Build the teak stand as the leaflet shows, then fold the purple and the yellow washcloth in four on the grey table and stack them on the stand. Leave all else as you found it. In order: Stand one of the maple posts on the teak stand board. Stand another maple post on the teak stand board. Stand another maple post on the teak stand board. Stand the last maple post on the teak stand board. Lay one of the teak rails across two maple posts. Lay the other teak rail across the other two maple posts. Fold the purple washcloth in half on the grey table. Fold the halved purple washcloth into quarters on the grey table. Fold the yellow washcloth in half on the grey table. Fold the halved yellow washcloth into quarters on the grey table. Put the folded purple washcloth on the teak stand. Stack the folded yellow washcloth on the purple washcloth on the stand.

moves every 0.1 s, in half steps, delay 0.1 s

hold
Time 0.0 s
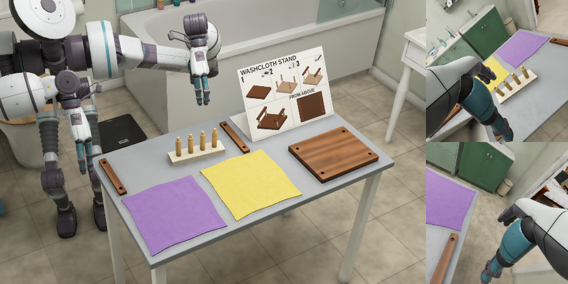C540 R397810601500600500526500403119t521486652i530630654m506630655e280767595 L491803690500600499473501596119t521514652i530370654m506370654e498833789

hold
Li501500500m501500500
Li503500500m502500500
Lm503500500
Li503499500
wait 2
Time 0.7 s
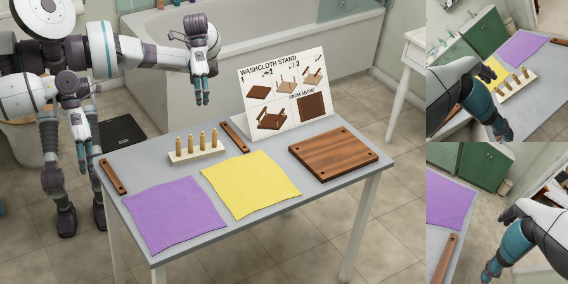C540 R397810601500600500526500403119t521486652i530630654m506630655e280767595 L491803690500600499473501596119t521514652i533370653m509370654e498833789

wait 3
Ri501500500m501500500
Ri503500500m502500500
Rm503500500
Ri503501500
hold
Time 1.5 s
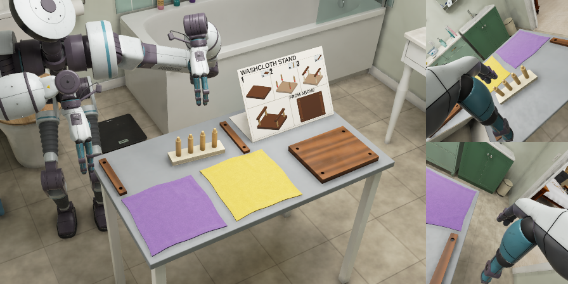C540 R397810601500600500526500403119t521486652i533629654m508630655e280767595 L491803690500600499473501596119t521514652i534370653m509370654e498833789

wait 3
R500496500 L500498500
R500490500e503516497 L500490500e501494498
R500478500e507522496 L501480502e501486496
R500470500e508514498 L500470500e501476496
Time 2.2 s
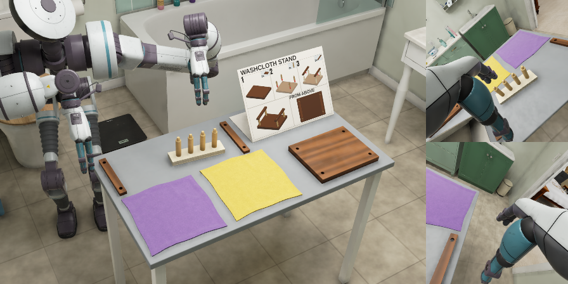C540 R397809601500600500526500403119t521486652i534630654m509630655e280768595 L491803690500600499473501596119t521514652i534370654m509370654e498833788

R501462502e509502502 L500462500e501468496
R501454502e507492502 L498454501e501458498
R500448500498500501500e507486504 L499448502e505452497
R500442500e509484504 L501440502e508448492
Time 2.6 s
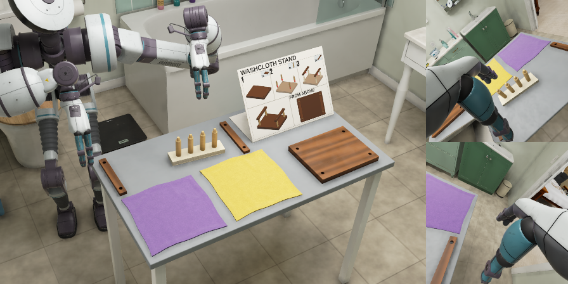C540 R397801602500600500526500403119t521486652i534630654m509630655e282769595 L490795690500600499473501596119t521514652i534370654m509370654e498826787

R500446500e507480504 L500444500e508450492
R500452500e505476505 L499452498e503456497
R500452500e505474505 L500454500e502458499
R500452500e503472505 L500452500498500499500e501456498
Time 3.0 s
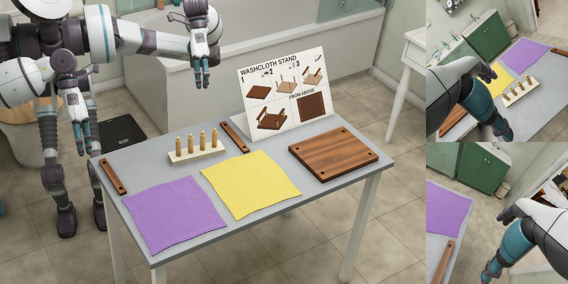C540 R397790601500600499526499403119t521486652i534630654m509630655e283765596 L490783690500600499473501596119t521514652i534370654m509370654e500815786

R500456500e503472505 L500456500e501460498
R500460500e503474505 L500460500e501462498
R500460500e503474505 L500460500e501462498
R500456500e503472505 L500456500e503458495
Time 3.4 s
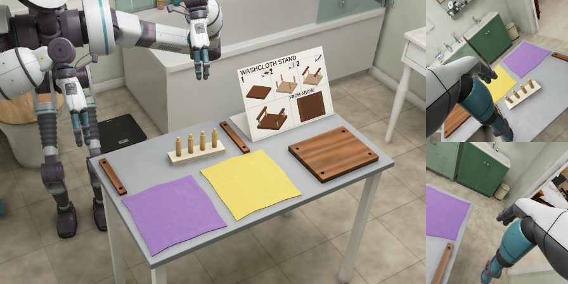C540 R397780602500600499526499403119t521486652i534630654m509630655e284759597 L490774690500600498473502596119t521514652i534370654m509370654e500807785

R500456500e502472506 L500456500e503458495
R500458500e502470506 L500458500e501460498
R500460500e502470508 L500460500e500462500
R500458500e502470508 L501458502e499460498
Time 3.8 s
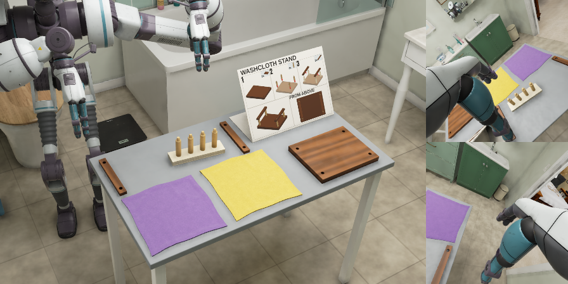C540 R397771601500600499526499403119t521486652i534630654m509630655e285753598 L490765690500600498473502596119t521514652i534370654m509370654e501798785

R501454502e502466508 L501454502e499458498
R501454502e501464510 L500454500e500456500
R500452500498500499500e501464510 L500452500e500454500
R500454500e499466513 L500456500e498458501
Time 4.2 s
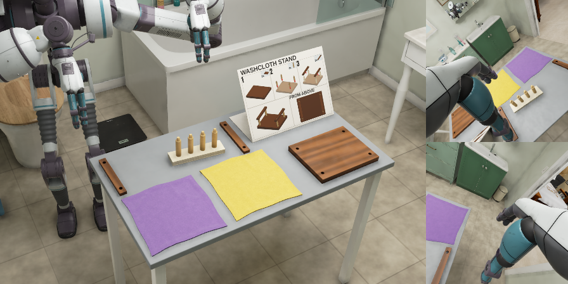C540 R397761602500600499526499404119t521486652i534630654m509630655e285746600 L491755690500600498473502596119t521514652i534370654m509370654e501789784

R500454500e502466514 L501454502e498456501
R500454500e502466516 L501454502e499456502
R500458500e500468516 L500458500e497458503
R500460500e499470519 L500460500e497460503
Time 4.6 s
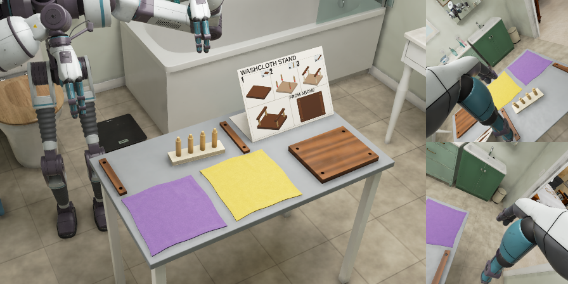C540 R397752602500600498526498404119t521486652i534630654m509630655e285738603 L491746691500600498473502596119t521514652i534370654m509370654e501780784

R500466500502500499500e499474521 L500464500e495462505
R500476500e498480523 L500472500e491468506
R501490498e499496521 L499484498e491478506
R501500498501500502500e506512513 L501494498502500499500e496488501
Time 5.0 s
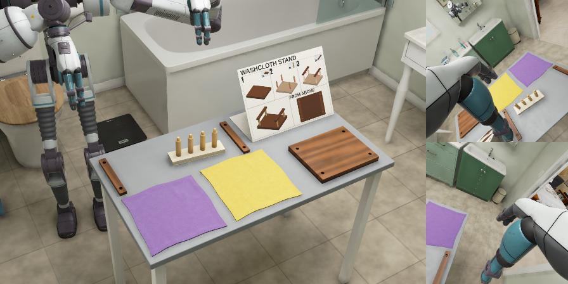C540 R397744602501600499526499403119t521486652i534630654m509630655e285733607 L490738691500600499473501596119t521514652i534370654m509370654e500771785

R501508498e507520504 L501504498502500501500
R502502499500500500500
R500494500
hold
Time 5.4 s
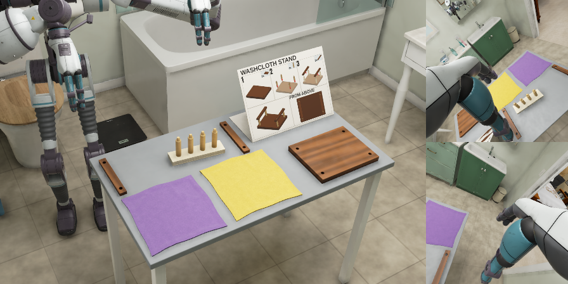C540 R397746601500600500526500403119t521486652i534630654m509630655e286736609 L491739690499600500473500596119t521514652i534370654m509370654e499770786

hold
hold
B501503500
B501506500
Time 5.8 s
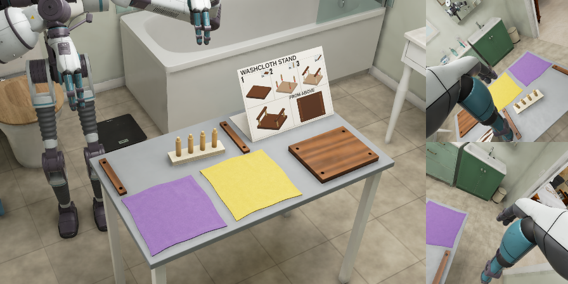C540 R397745601500600500526500403119t521486652i534630654m509630655e286736609 L490738690500600500473500596119t521514652i534370654m509370654e499770786

B502509501
B502512501
B503515501
B504518501
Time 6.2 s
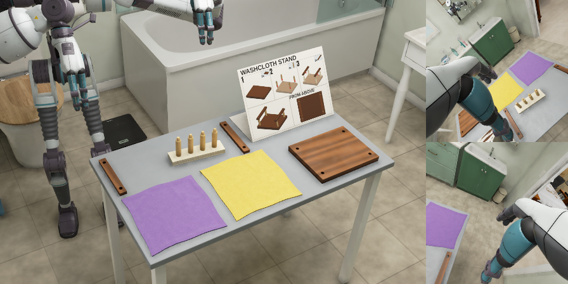C540 R401745601500600500526500404119t521486652i534630654m509630655e289736609 L494738691500600500473500596119t521514652i534370654m509370654e502770786

B505520502
B505523502
B505525502
R502498501 B506528502
